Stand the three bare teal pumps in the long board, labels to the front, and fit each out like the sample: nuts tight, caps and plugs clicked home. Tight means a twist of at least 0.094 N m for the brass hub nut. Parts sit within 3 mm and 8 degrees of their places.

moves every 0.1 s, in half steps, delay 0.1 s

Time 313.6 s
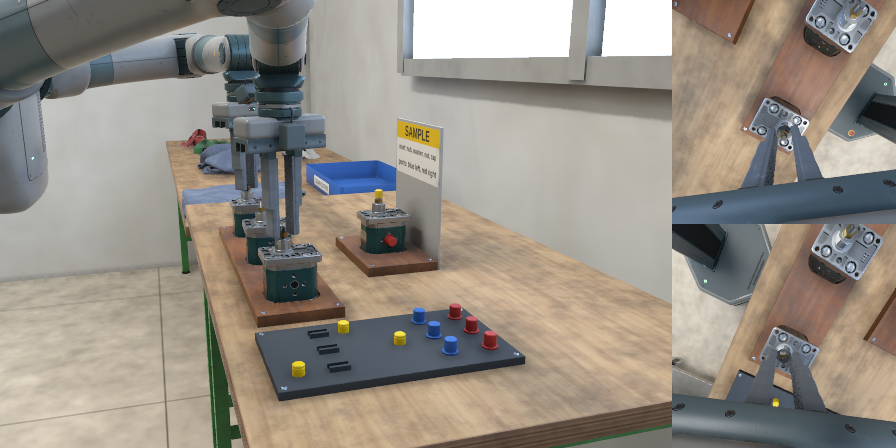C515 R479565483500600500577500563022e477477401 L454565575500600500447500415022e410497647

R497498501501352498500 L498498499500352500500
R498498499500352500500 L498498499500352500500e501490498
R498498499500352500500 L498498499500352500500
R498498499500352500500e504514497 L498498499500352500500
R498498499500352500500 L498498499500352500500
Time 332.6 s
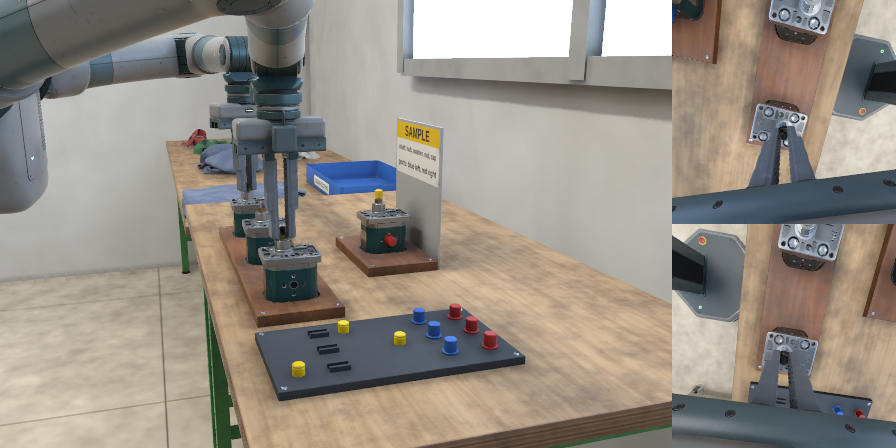C515 R479566483500600500596500528013e477477401 L454566575500600500418500442012e410498647

L496498498500390500500
L496498498500378500500
L496498498500374500500e504498497
L498498499500378500500
L498498499500410500500
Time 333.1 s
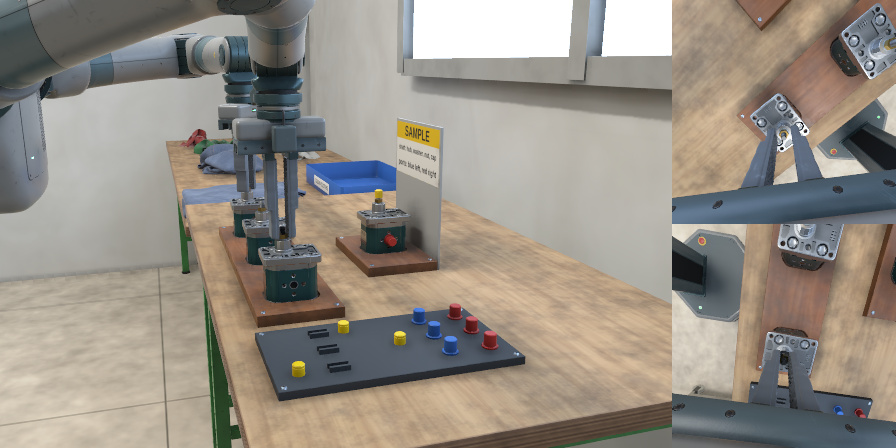C515 R479566483500600500596500528013e477477401 L454566575500600500478500403022e410498647

hold
L498498499500478500500
hold
hold
hold
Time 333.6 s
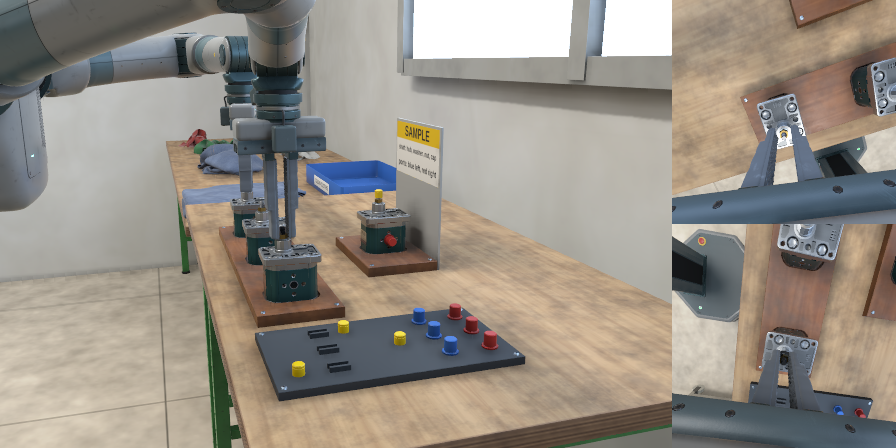C515 R479566483500600500596500528013e478476401 L454566575500600500509500400022e410497647

L496498498500524500478
L496498498500550500500
L496498498500570500500e500498500
L498498499500574500500
L498498499500556500500
hold
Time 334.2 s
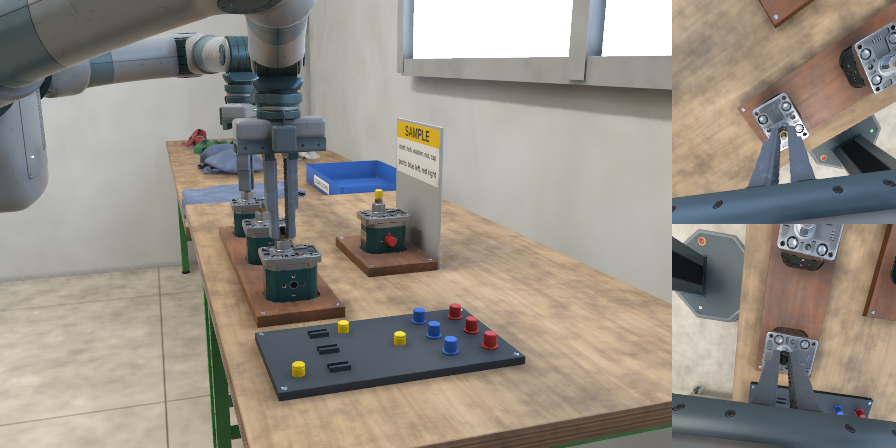C515 R479566483500600500596500528013e477477401 L454566575500600500475500403012e410497647

hold
hold
hold
hold
L498498499501526498500
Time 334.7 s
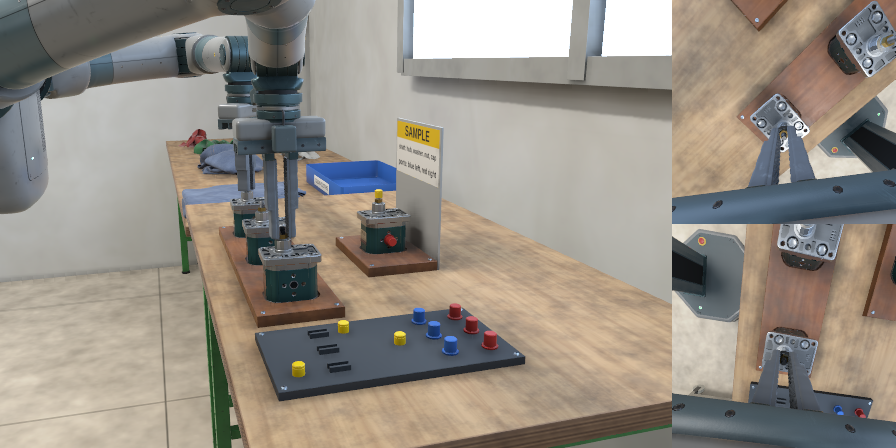C515 R479566483500600500596500528013e477477401 L454566575500600500467500406012e410497647

L498498499501550498500
L498498499501572498500
L498498499500576500500
L496498498502558501500
hold
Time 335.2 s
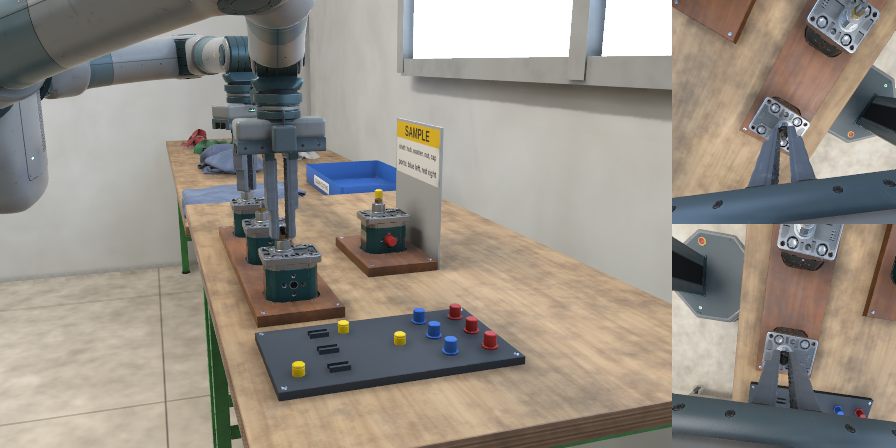C515 R479566483500600500596500528013e477477401 L454566575500600500437500422013e410498648

hold
hold
hold
hold
R496500498500500500514 L498498499500502500512
hold
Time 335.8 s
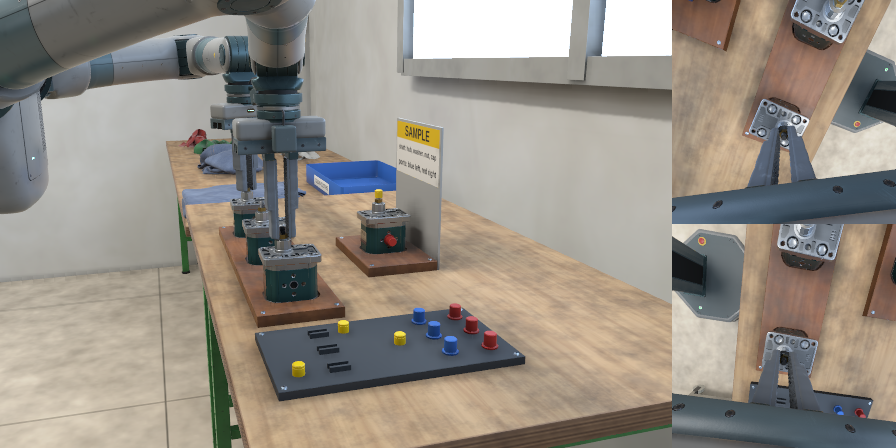C515 R479566483500600500596500528013e477477401 L454566575500600501430500429013e410498647

L498498499
hold
R500486500500496500500 L497488501500496500500
R501466498500488500500 L496468503500490500500
R508450489500478500500 L490446511498480499500e486468504
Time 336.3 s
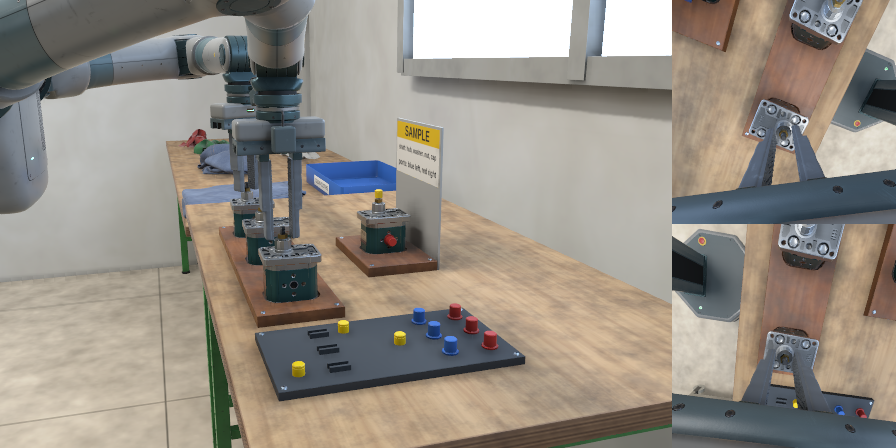C515 R479566483500600500596500528027e477477401 L454566575500600501430500429025e410498647

R521444473500468500500 L479428523499468497500e467456516
R540462453500460500500 L463426544501460498500
R562494433500454500500 L446436569500454500500
R578524417500454500500 L432452591500450500500
R588546406500454500500 L422464606499450502500
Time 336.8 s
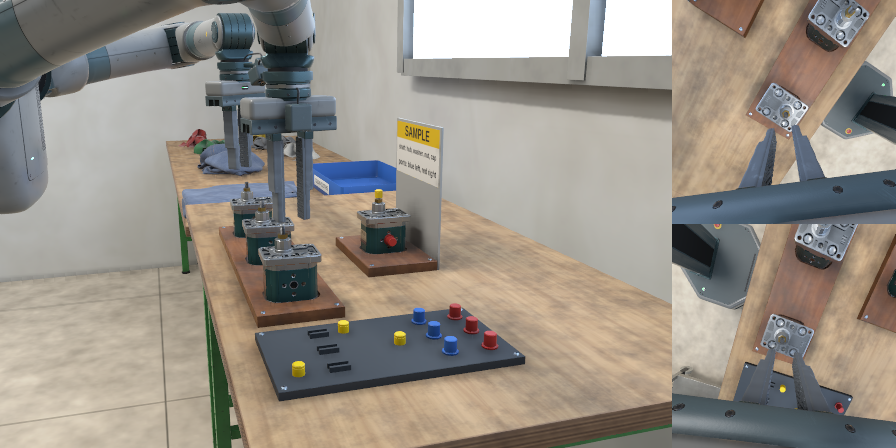C515 R484558478500600500588500548027e474475394 L449554581501600501446501416025e402491651

R590554403498454499500e477550440 L415472614500450500500e356502555
R591558401498454499500e477546445 L410474615500450500500
R592558402499454497500e480542456 L410476615500450500500
R593560400499454497500e482542461 L410476615501450503500
R590558403499456497500e486540470 L413476614501450503500
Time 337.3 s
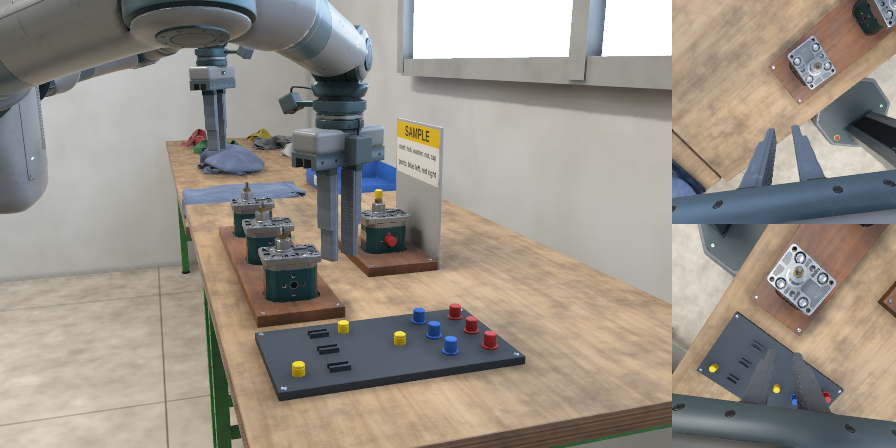C515 R502569459499600500569500572027e469485382 L433548602501600500477500403025e373492662

R584556409499458497500e491536479 L412476616502450501500
R569552425499464497500 L412476616502450501500
R548546448499470497500 L412476616500450500500
R525536470498480499500 L414476611500452500500
L420480605502454501500
